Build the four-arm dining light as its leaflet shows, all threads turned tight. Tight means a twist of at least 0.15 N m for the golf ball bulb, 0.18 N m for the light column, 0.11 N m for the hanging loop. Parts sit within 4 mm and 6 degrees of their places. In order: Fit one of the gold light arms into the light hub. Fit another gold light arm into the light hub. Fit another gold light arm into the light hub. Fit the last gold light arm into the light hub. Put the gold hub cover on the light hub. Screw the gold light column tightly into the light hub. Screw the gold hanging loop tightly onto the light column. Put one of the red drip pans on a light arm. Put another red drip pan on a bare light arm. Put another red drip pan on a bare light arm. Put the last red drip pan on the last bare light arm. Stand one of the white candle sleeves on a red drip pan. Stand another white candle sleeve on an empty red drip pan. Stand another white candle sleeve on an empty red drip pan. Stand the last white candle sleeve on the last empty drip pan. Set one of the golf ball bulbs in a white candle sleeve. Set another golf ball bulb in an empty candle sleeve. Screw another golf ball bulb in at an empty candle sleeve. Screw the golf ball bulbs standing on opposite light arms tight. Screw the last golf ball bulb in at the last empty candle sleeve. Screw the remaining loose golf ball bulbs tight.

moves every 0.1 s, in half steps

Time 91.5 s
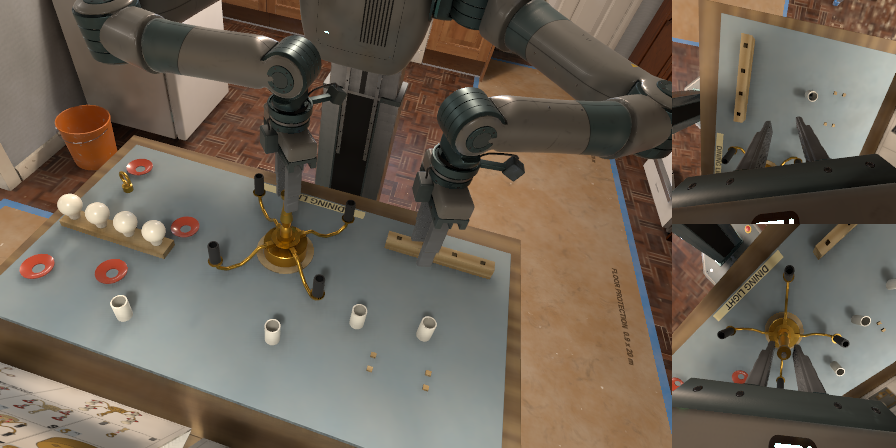C547 R491649400500600500549500413034e416590439 L551649375500600500505500400044e632588400

R499498502500364500500
R499498502498364501500
R499498502499364498500
R499498502499364498500
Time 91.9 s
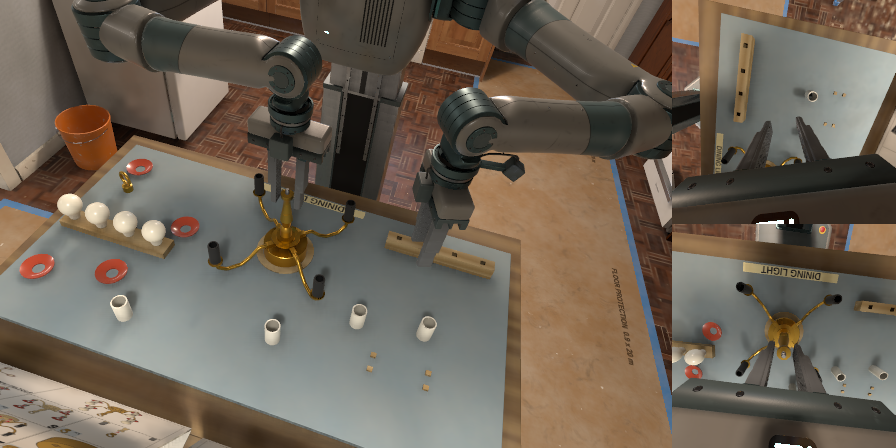C547 R491649400500600500595500467034e416589439 L551649375500600500505500400044e632588400

R499498502500364500500
R499498502500366500500
R499498502500366500500
R499498502499364498500
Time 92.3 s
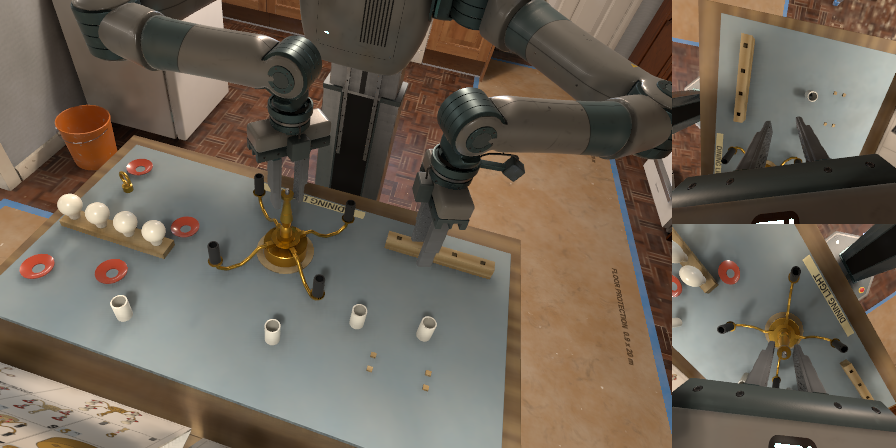C547 R491649400500600500582500557034e416589439 L551649375500600500505500400044e632588400

R499498502499364498500
R499498504500364500500
R499498504500364500500
R499498504500364500500e498492501
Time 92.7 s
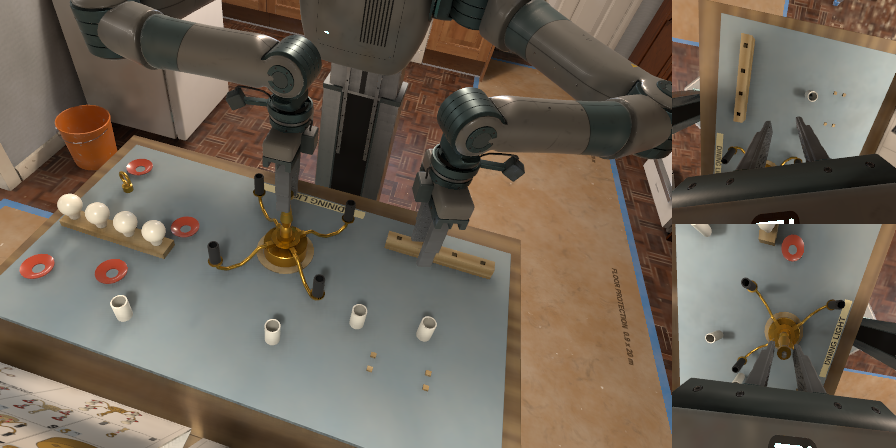C547 R491649400500600500513500599034e416588439 L551649375500600500505500400044e632588400

R499498502500364500500
R497498503500366500500
R499500502500366500500
R499498502500364500500
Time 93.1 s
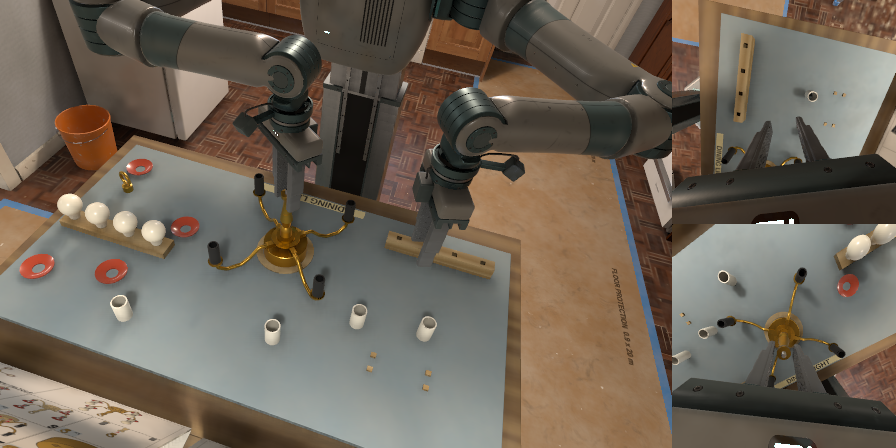C547 R491649400500600500436500577034e416587439 L551649375500600500505500400044e632588400

R499498502500364500500
R499498502500364500500
R499498502500364500500
R499498502500364500500
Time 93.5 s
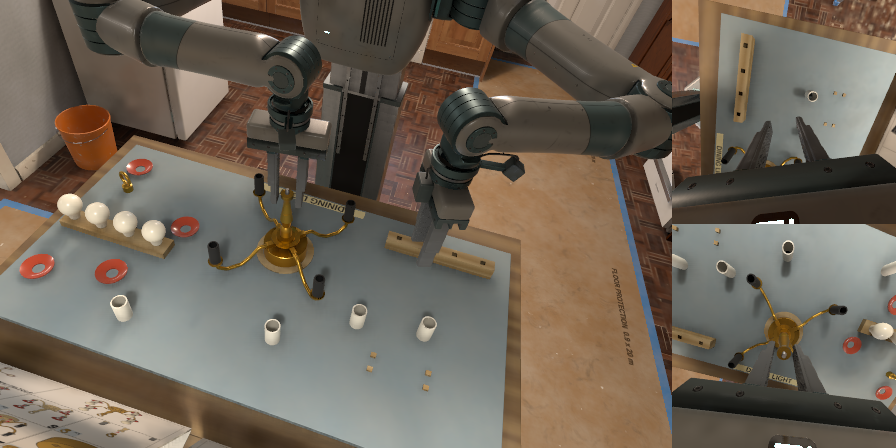C547 R491649400500600500400500503034e416586439 L551649375500600500505500400044e632588400

R499498502500366500500
R499498502500372500500
R499498502500410500500
hold
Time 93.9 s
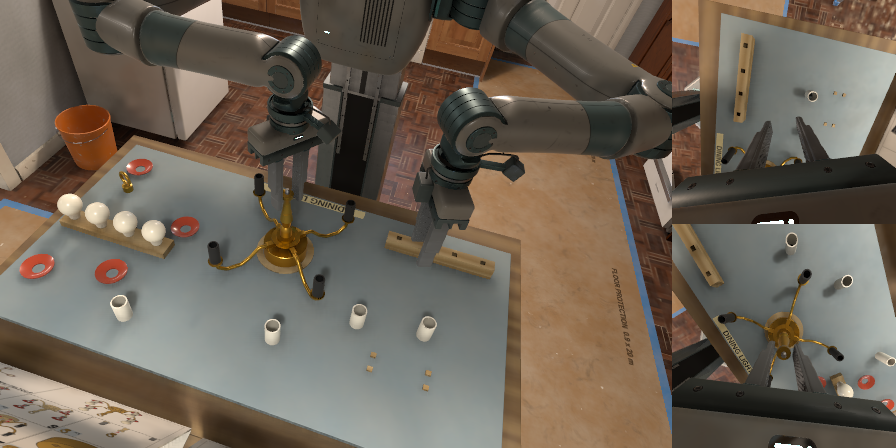C547 R491649400500600500421500438034e416586439 L551649375500600500505500400044e632588400

hold
hold
hold
R499498504500546500466
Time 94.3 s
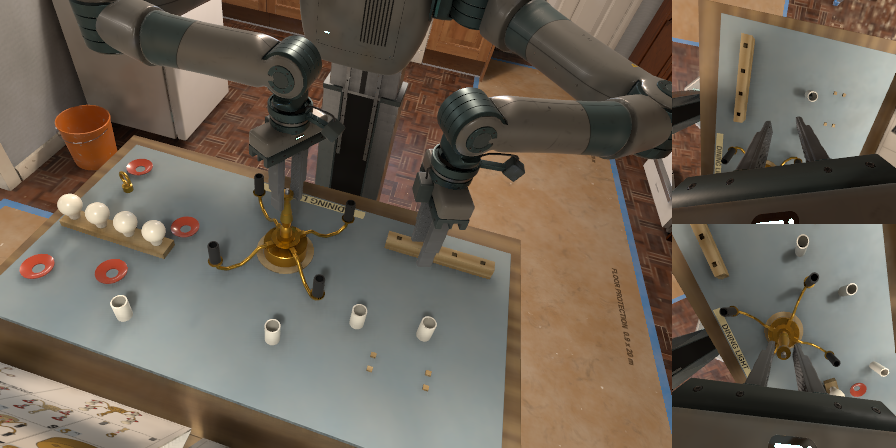C547 R491649400500600500429500430034e416586439 L551649375500600500505500400044e632588400

R499498504500592500500
R499498502500626500500
R499498502499634498500
R499498502499636498500
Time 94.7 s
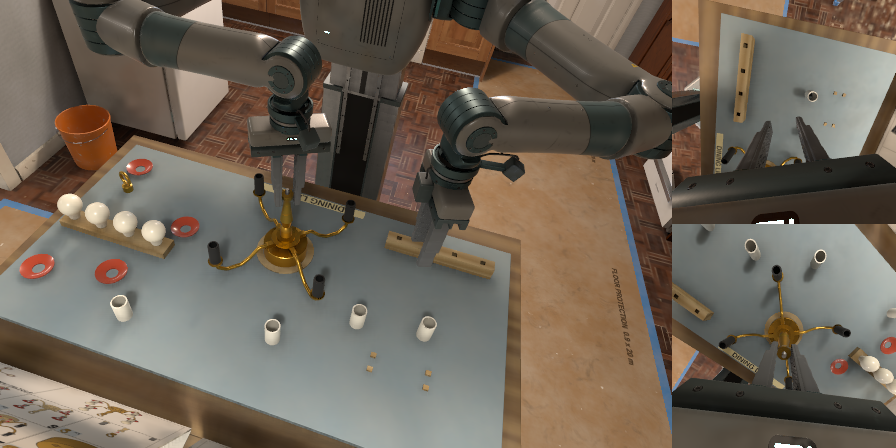C547 R491649400500600500403500477023e416587439 L551649375500600500505500400044e632588400

R499498502500636500500e500500500
R499498502500636500500
R499498502500636500500
R499498502500636500500
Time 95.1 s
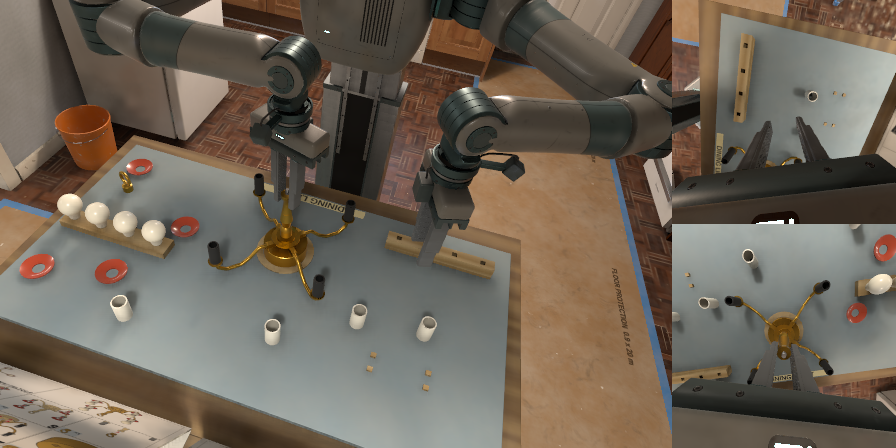C547 R491649400500600500417500556023e416587439 L551649375500600500505500400044e632587400

R499498502500634500500
R499498502500634500500
R499498502500636500500
R499498502500636500500
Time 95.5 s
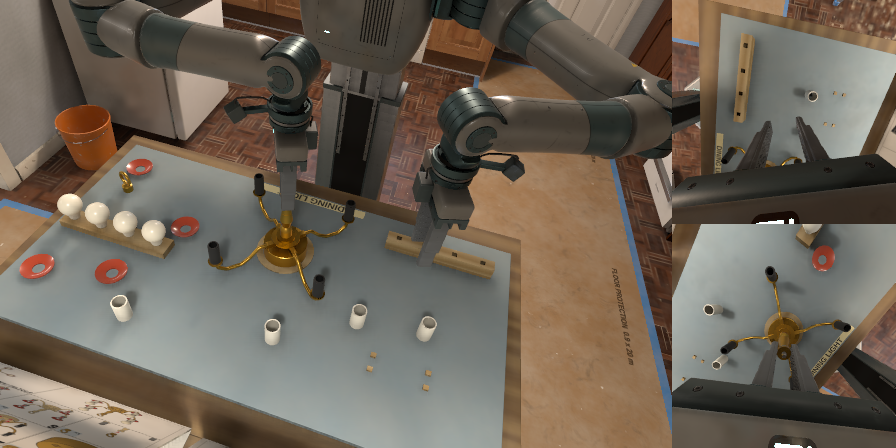C547 R491649400500600500496500600023e416588439 L551649375500600500505500400044e632587400

R499498502500636500500
R499498502500636500500
R499498502500636500500
R499498502500636500500
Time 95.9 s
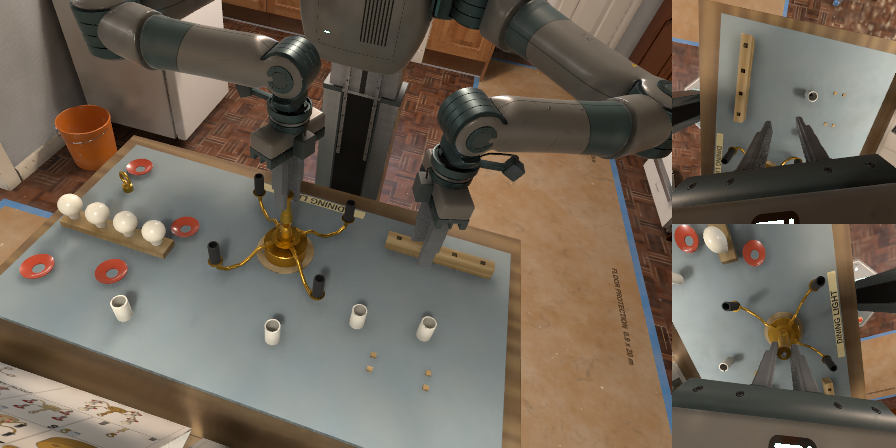C547 R491649400500600500564500577023e416589439 L551649375500600500505500400044e632587400

R499498502500636500500
R499498502500636500500e500502500
R499498502500636500500
R499498502500634500500
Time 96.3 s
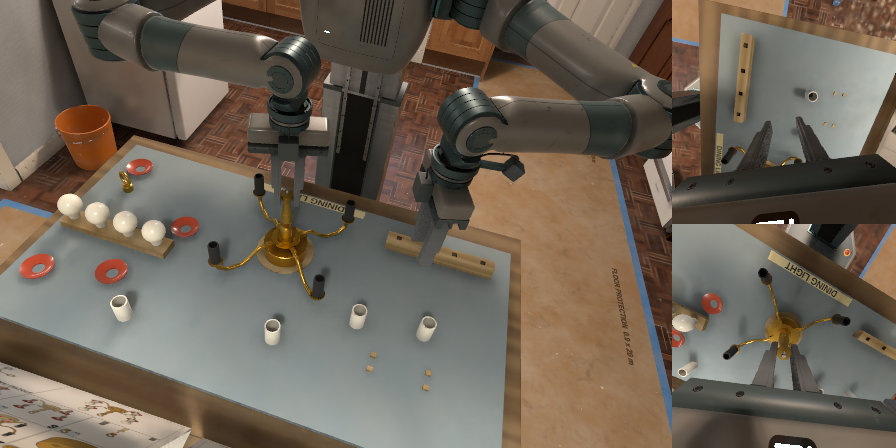C547 R491649400500600500600500494023e416589439 L551649375500600500505500400044e632587400

R499498502500634500500
R499498502500636500500
R499498502500636500500
R499498502500636500500
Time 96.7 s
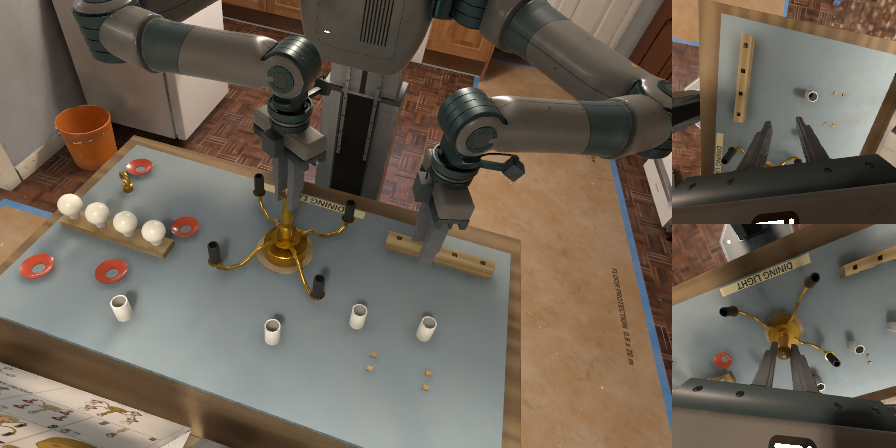C547 R491649400500600500563500422023e416590439 L551649375500600500505500400044e632587400

R499498502500628500500
R499498502500590500500
hold
hold
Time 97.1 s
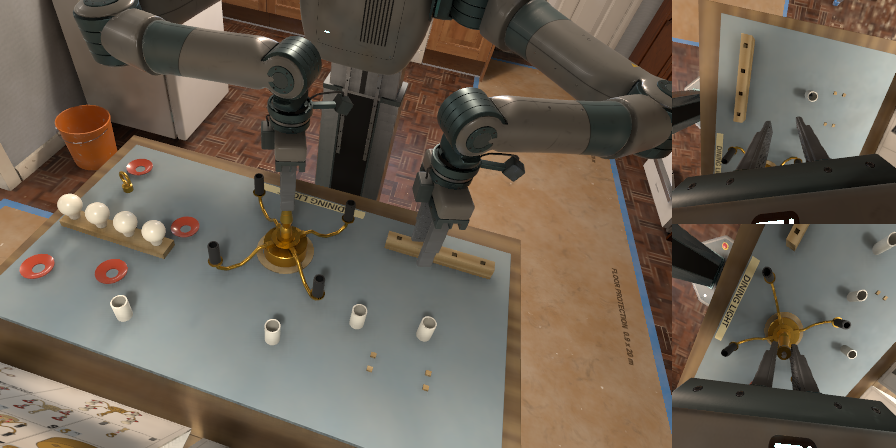C547 R491649400500600500509500400023e416591439 L551649375500600500505500400044e632587400

hold
hold
R499498502500500500511
hold
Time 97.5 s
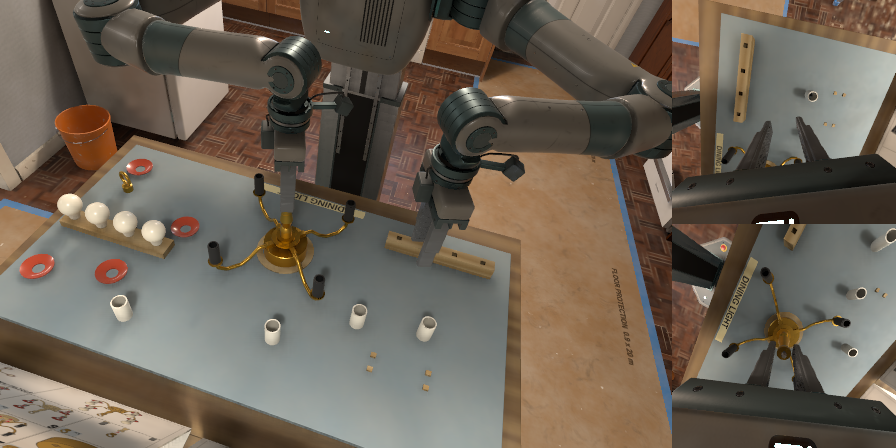C547 R491649400500600500507500400034e416591439 L551649375500600500505500400044e632587400

hold
hold
R499498504500492500500
R499498504500454500500
R499498502500410500500
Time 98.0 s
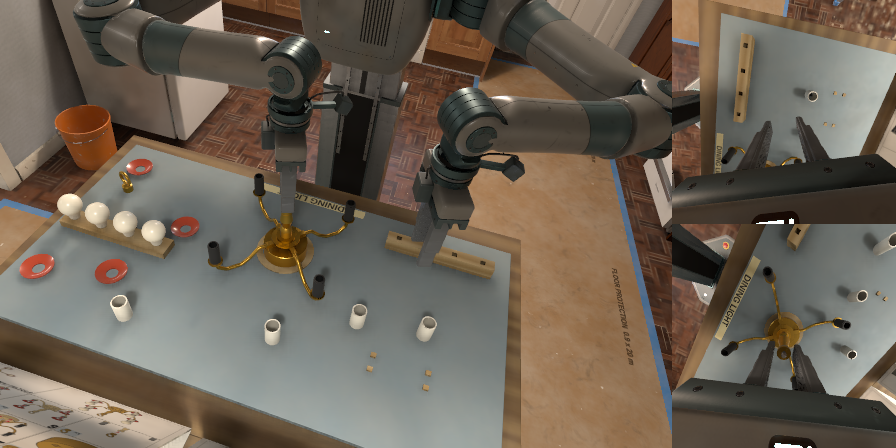C547 R491649400500600500511500401034e416591439 L551649375500600500505500400044e632587400

R499498502500380500500
R499498502500368500500
R499498502500366500500
R499498502500364500500
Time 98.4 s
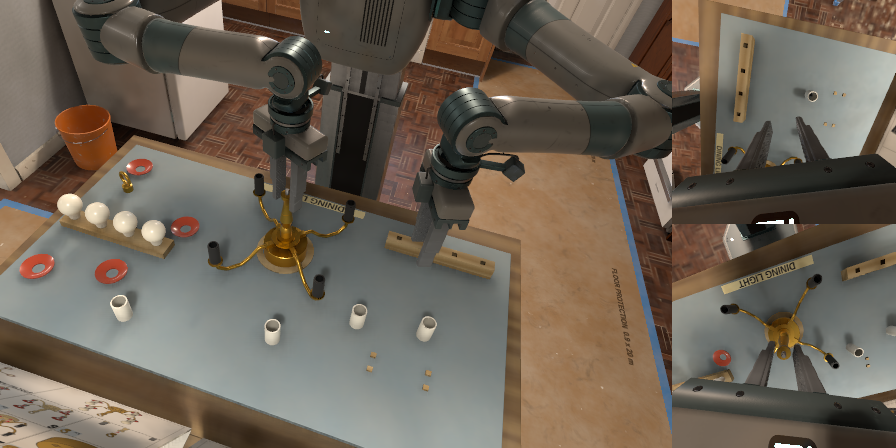C547 R491649400500600500573500432034e416590439 L551649375500600500505500400044e632587400

R499498502500364500500
R499498502499364498500
R499498502499364498500
R497498503500364500500
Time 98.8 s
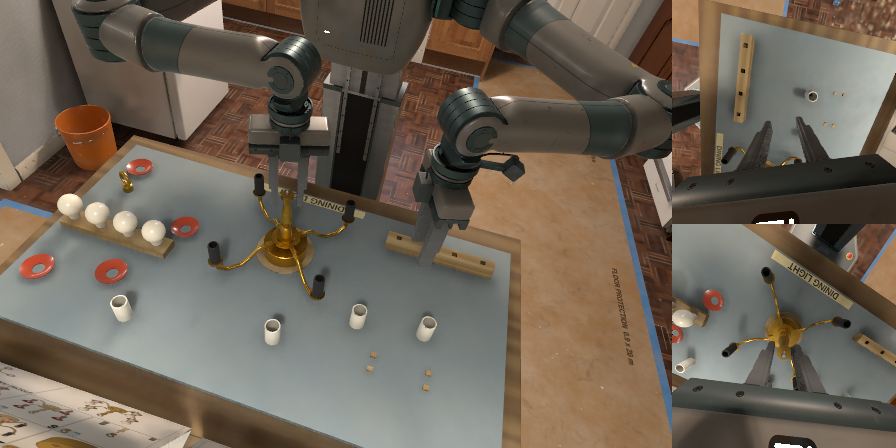C547 R491649400500600500600500509034e416589439 L551649375500600500505500400044e632587400

R499498502500364500500
R499498502500366500500
R499498502500366500500
R499498504500364500500
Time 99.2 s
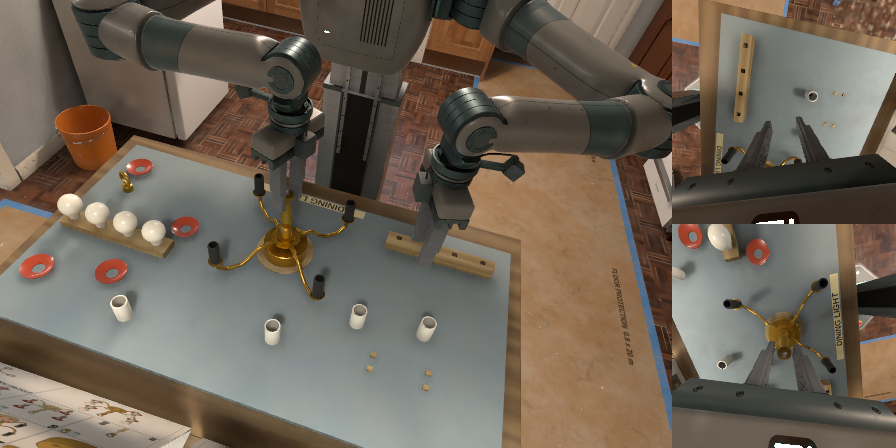C547 R491649400500600500561500579034e416589439 L551649375500600500505500400044e632587400

R499498504500364500500
R499500504500364500500
R499500502500366500500
R499498502500366500500
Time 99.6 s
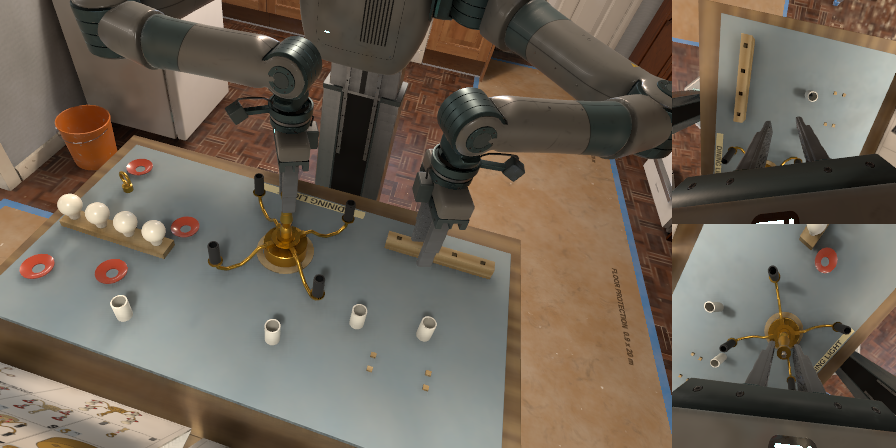C547 R491649400500600500472500596034e416588439 L551649375500600500505500400044e632587400

R499498502500364500500
R499498502500364500500
R499498502500364500500
R499498502500364500500
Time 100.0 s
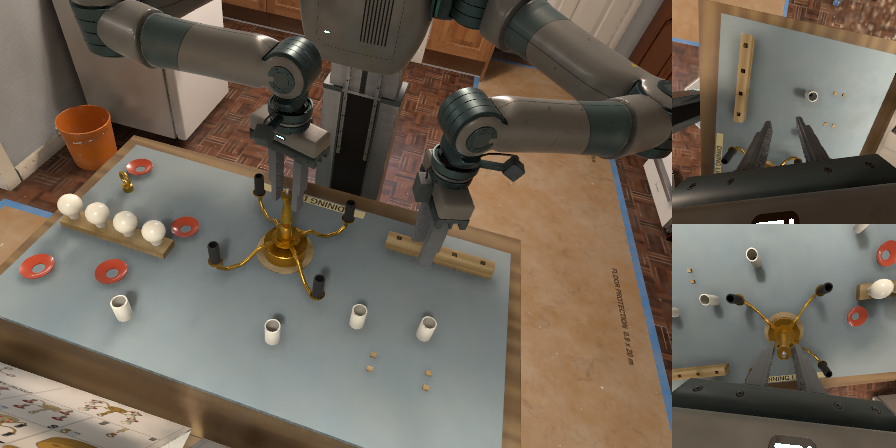C547 R491649400500600500410500544034e416587439 L551649375500600500505500400044e632587400

R499498502500364500500
R499498502500366500500
R499498502500366500500
R499498502500372500500
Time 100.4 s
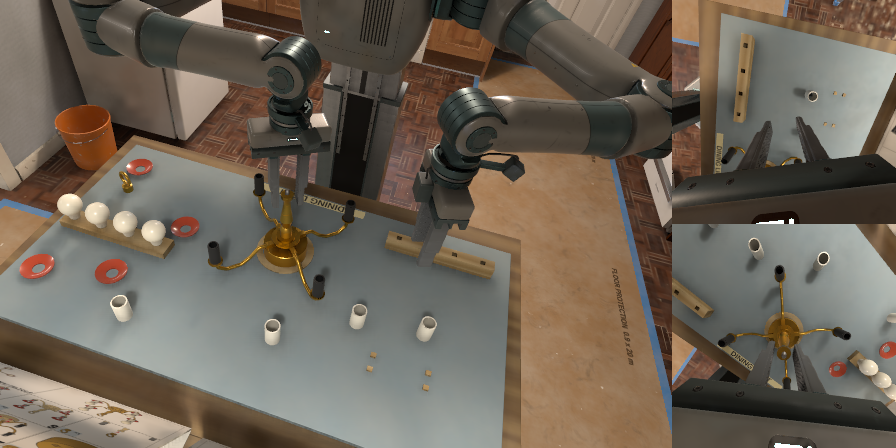C547 R491649400500600500404500473034e415587439 L551649375500600500505500400044e632587400

R499498502500410500500
R499498504500454500500
hold
hold
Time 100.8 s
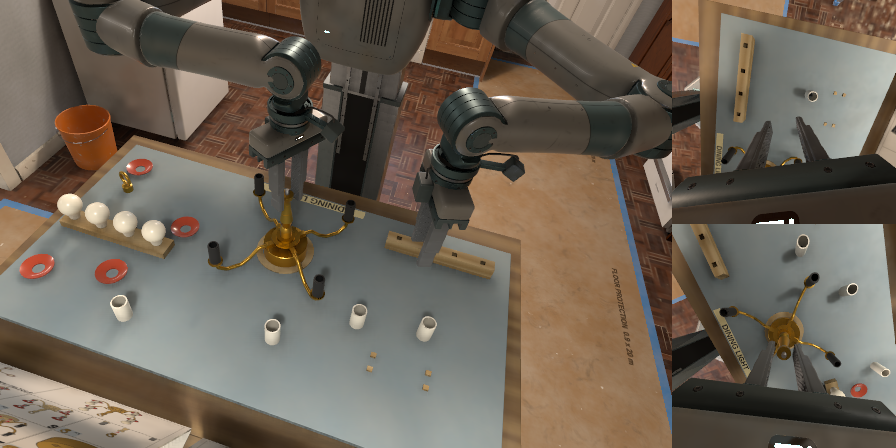C547 R491649400500600500429500430034e416587439 L551649375500600500505500400044e632587400

R499498502
R499498502500508500466
R499498502500548500500e498494501
R499498502500590500500
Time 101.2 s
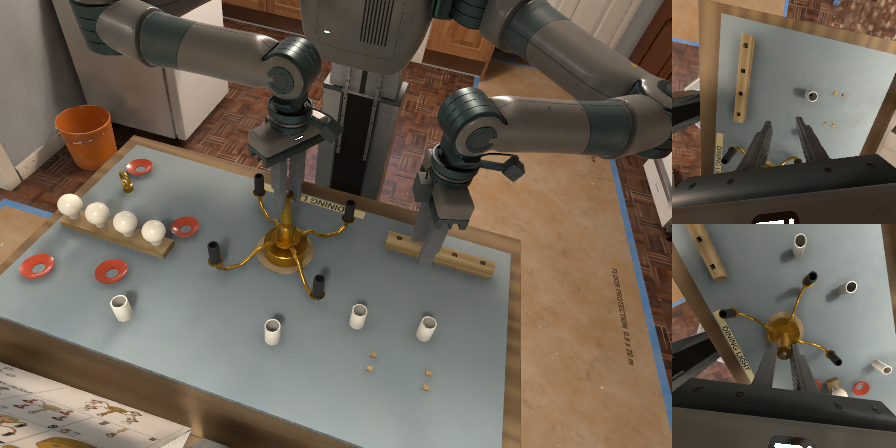C547 R491649400500600500423500436023e416586439 L551649375500600500505500400044e632588400

R499498502500622500500
R499498502500632500500
R499498502500636500500
R499498502500636500500
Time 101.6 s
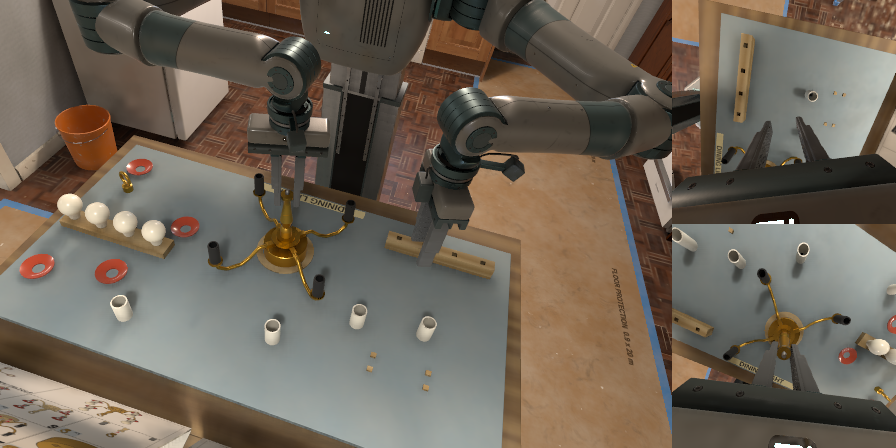C547 R491649400500600500400500508023e415586439 L551649375500600500505500400044e632588400

R499498502500636500500
R499498502500636500500
R499498502500636500500
R499498502500636500500
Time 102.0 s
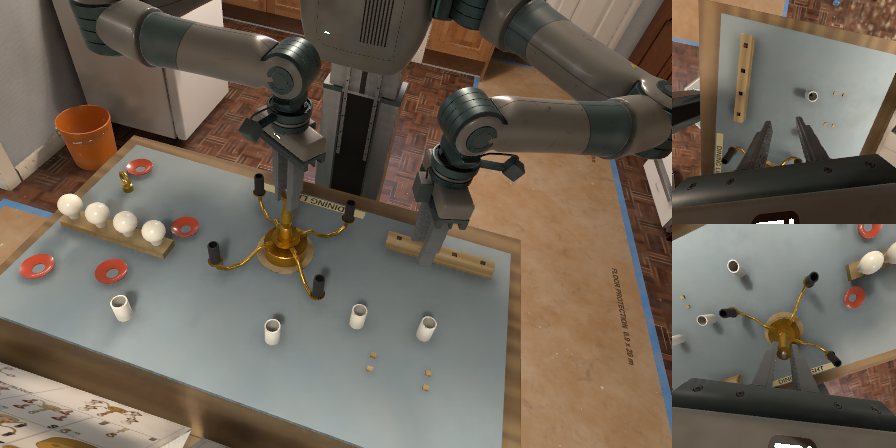C547 R491650400500600500439500579023e415587439 L551649375500600500505500400044e632588400

R499498502500636500500
R499498502500636500500
R499498502500634500500
R499498502500634500500
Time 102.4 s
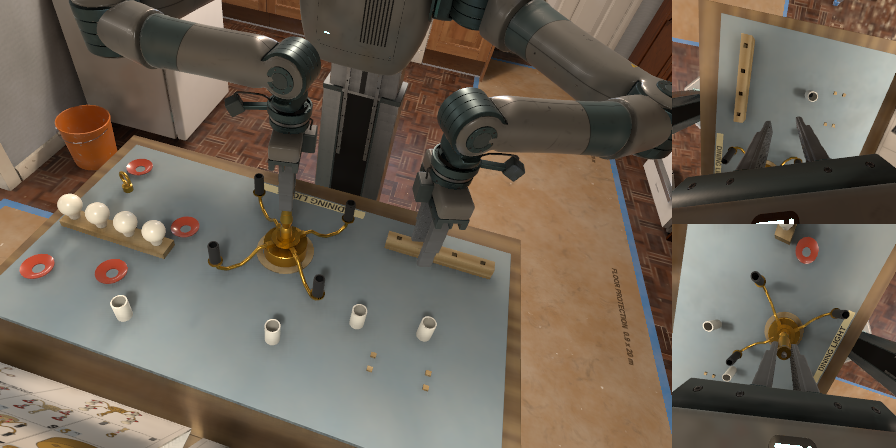C547 R491650400500600500517500598023e415588439 L551649375500600500505500400044e632588400

R499498502500636500500
R499498502500636500500
R499498502500636500500
R499498502500636500500
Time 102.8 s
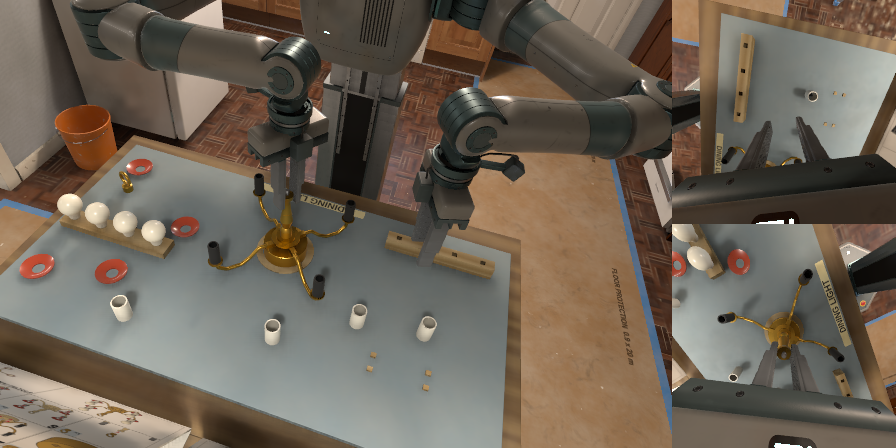C547 R491650400500600500584500554023e416589439 L551649375500600500505500400044e632588400

R499498502500636500500
R499498502500636500500
R499498502500636500500
R499498502500636500500e502504499
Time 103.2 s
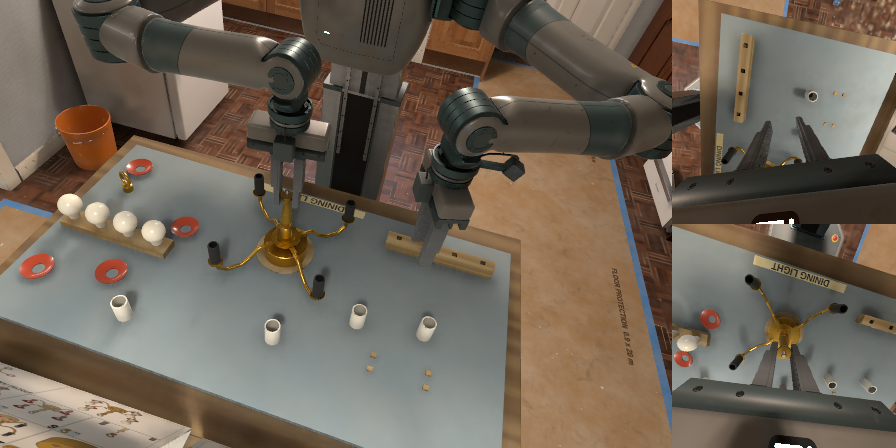C547 R491650400500600500596500473023e416590439 L551649375500600500505500400044e632588400

R499498502500636500500
R499498502500636500500
R499498502500634500500
R499498502500628500500
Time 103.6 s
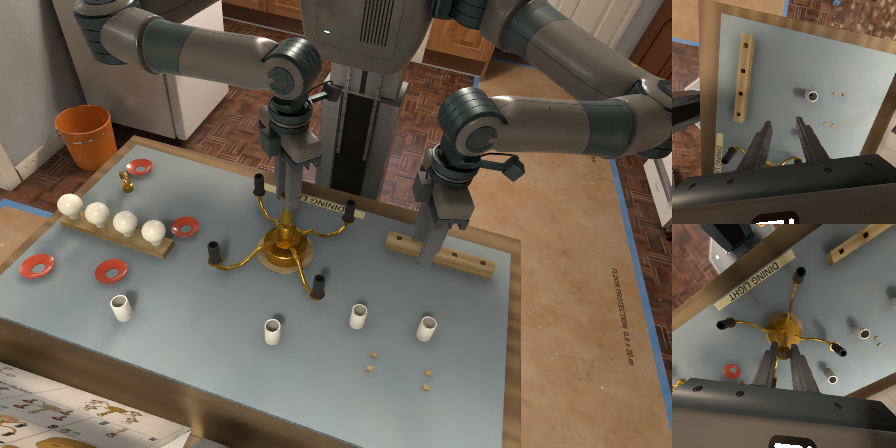C547 R491650400500600500545500411023e416591439 L551649375500600500505500400044e632587400

R499498502500590500500
hold
hold
hold
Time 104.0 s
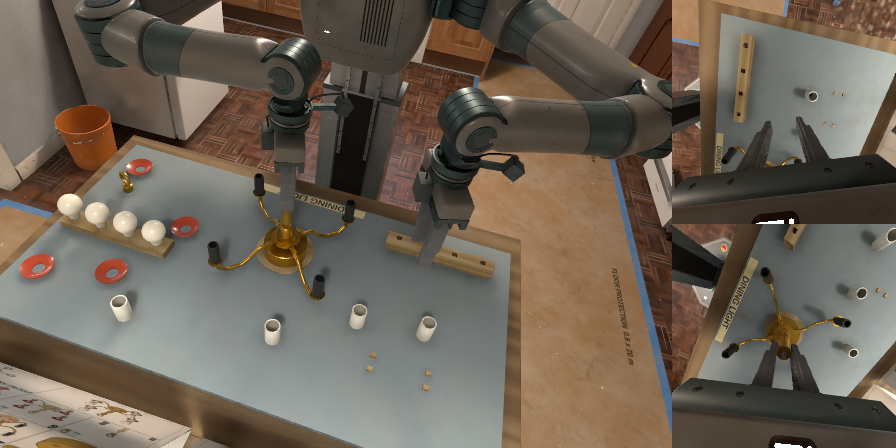C547 R491650400500600500507500400023e416592439 L551649375500600500505500400044e632587400

hold
R499498502500500500511
hold
hold
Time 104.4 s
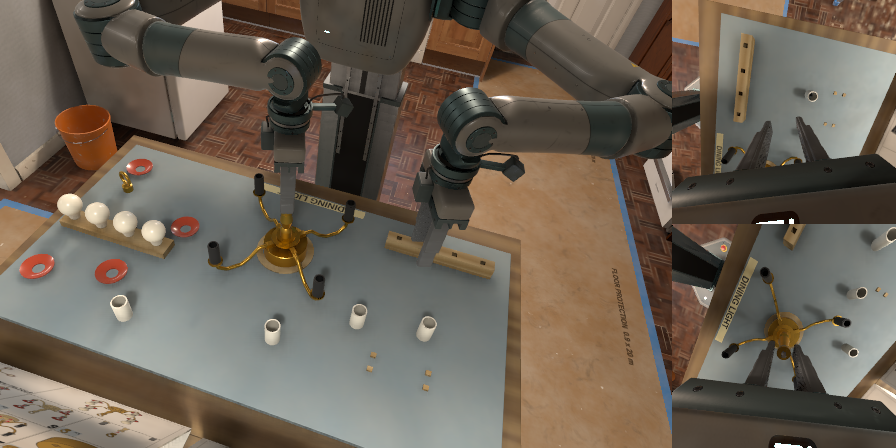C547 R491650400500600500507500400034e416592439 L551649375500600500505500400044e632587400

hold
R499498504500492500500
R499498504500454500500
R499498502500410500500
R499498502499378498500
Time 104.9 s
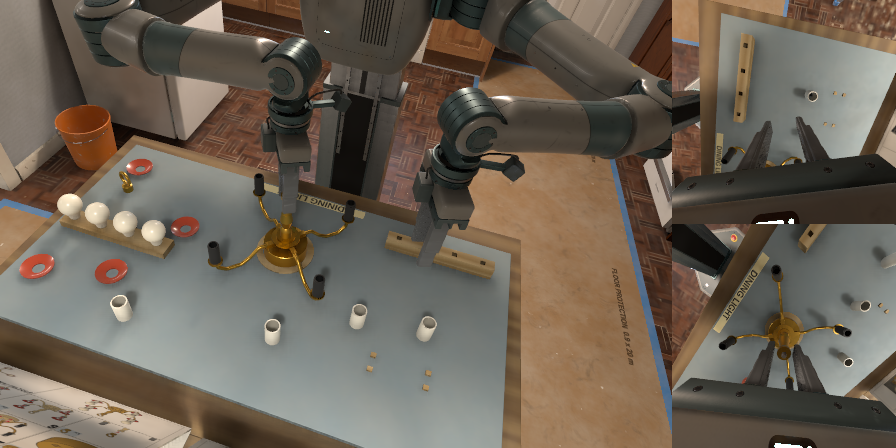C547 R491650400500600500531500405034e416591439 L551649375500600500505500400044e632587400

R499498502499368498500
R497498503500364500500
R499498502500364500500
R499498502500364500500
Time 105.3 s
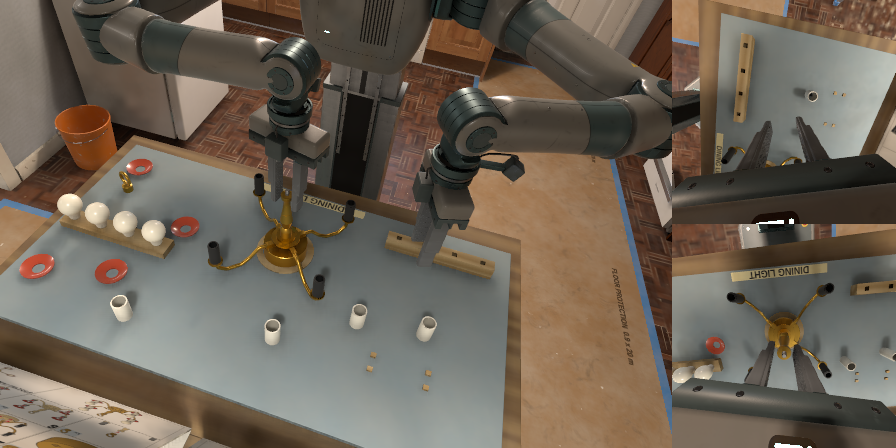C547 R491650400500600500591500458034e416590439 L551649375500600500505500400044e632587400

R499498502499364498500
R499498502499364498500
R499498502499364498500
R499498502498364501500
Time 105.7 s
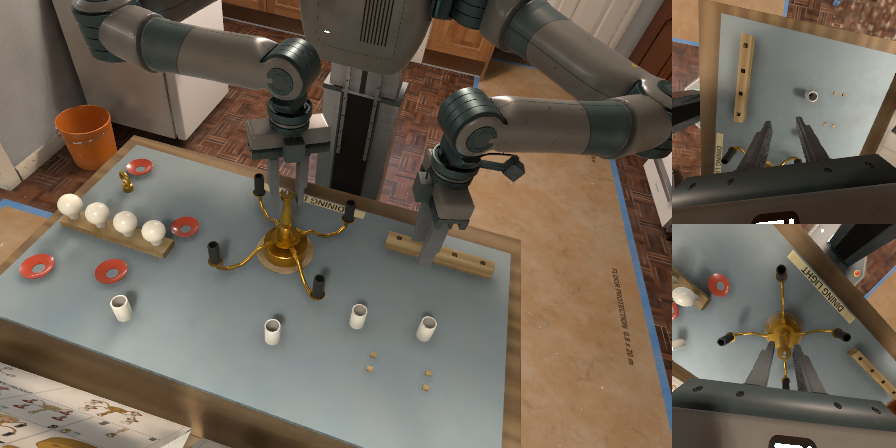C547 R491650400500600501592500539034e416590439 L551649375500600500505500400044e632587400

R499498502498364501500
R499498502500364500500
R499498504500364500500e498492501
R499498502500364500500
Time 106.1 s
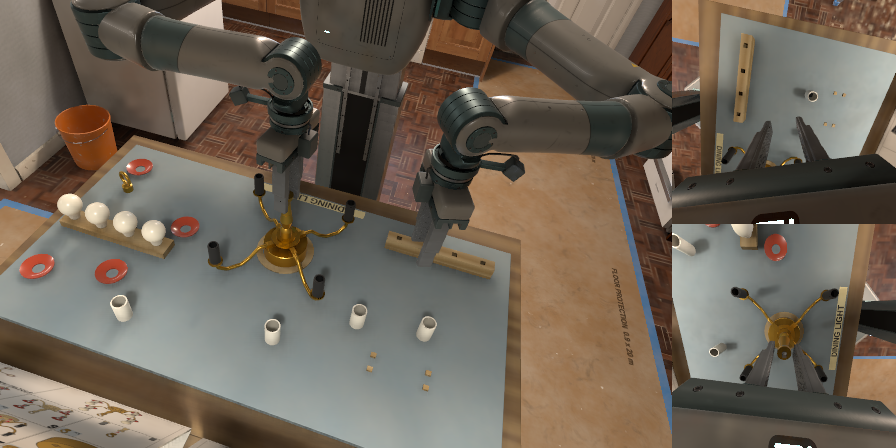C547 R491650400500600500532500595034e416588439 L551649375500600500505500400044e632587400

R499498502500364500500
R499498502500364500500
R499498504500364500500
R499498504500366500500
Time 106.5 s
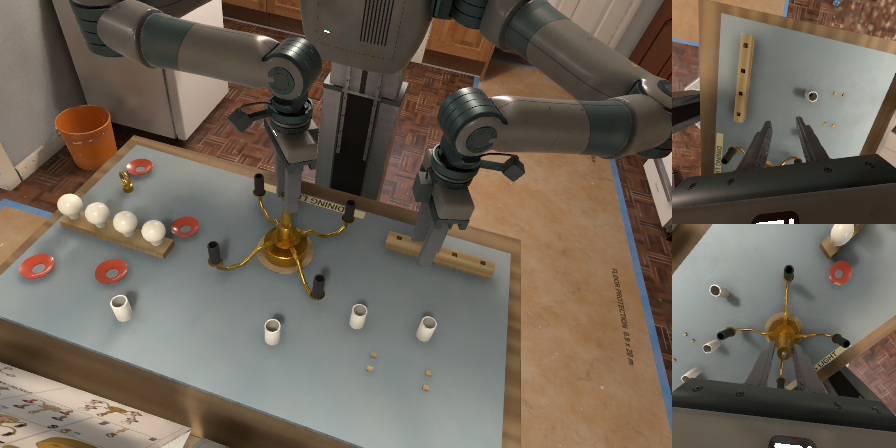C547 R491650400500600500451500587034e416587439 L551649375500600500505500400044e632587400

R499498502500366500500
R499498502500364500500
R499498502500364500500
R499498502500364500500
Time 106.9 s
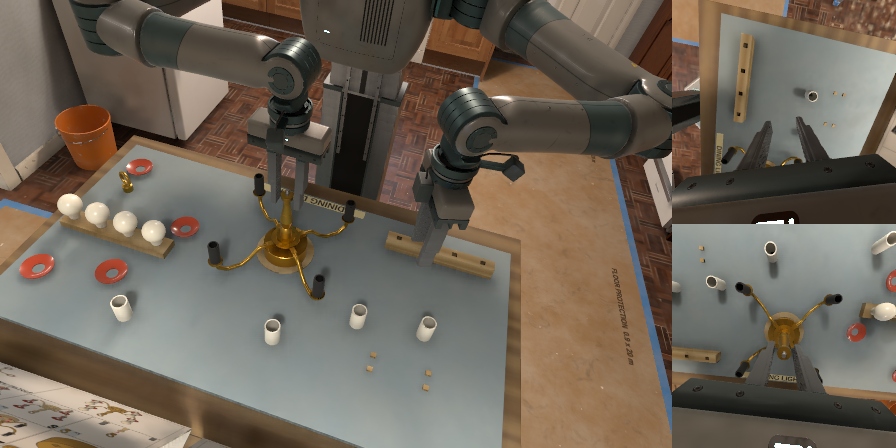C547 R491650400500600500403500523034e415587439 L551649375500600500505500400044e632587400

R499498502500372500500
R499498502500410500500
R497498503500454500500
hold
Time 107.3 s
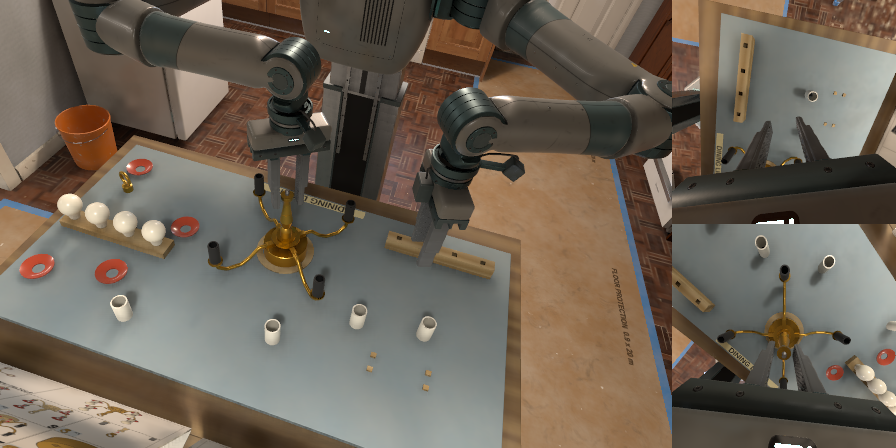C547 R491650400500600500407500464034e415586439 L551649375500600500505500400044e632587400

hold
hold
R499498504500502500466
hold
R501498502500500500500
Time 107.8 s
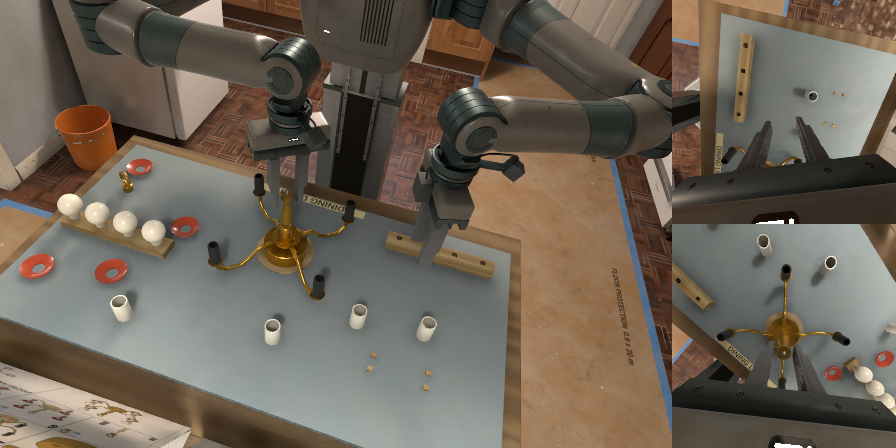C547 R491650400500600500407500464034e415586439 L551649375500600500505500400044e632587400

hold
R499498502
hold
hold
hold
